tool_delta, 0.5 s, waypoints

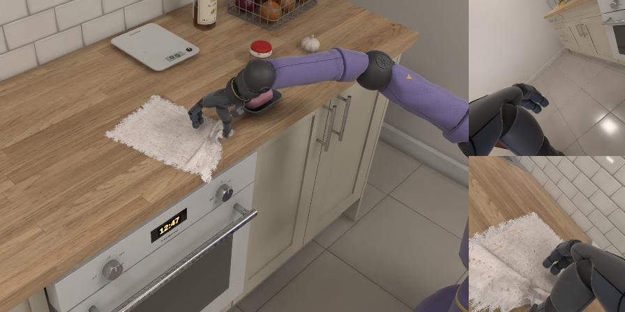R -6 894 1136, -2 100 2, -88 -3 48, 60, tips 17 2 105, 26 78 107, 7 78 107. L 583 871 703, 0 100 0, 69 0 72, 83, tips 17 11 104, 26 -92 107, 7 -92 107. Camera 1842, 4 65 76, 100 -5 0

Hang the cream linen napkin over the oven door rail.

R501498530500500500501t500500500i500501500m500500500 L500500500
